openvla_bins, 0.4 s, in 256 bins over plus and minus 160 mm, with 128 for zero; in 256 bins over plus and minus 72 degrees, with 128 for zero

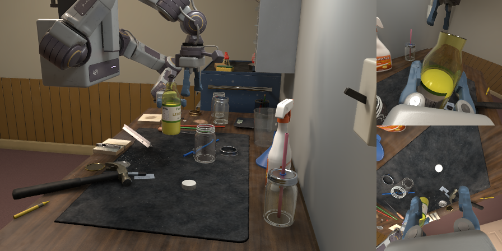R 11 -100 968, -1 96 28, -42 25 -87, 72. L -55 -73 1150, 25 28 -93, -97 6 -25, 67. Base. Camera 483, 1 -96 -28

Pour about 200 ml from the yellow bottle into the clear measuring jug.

128 128 128 128 128 128 255 183 107 148 128 116 124 204 128 128 128
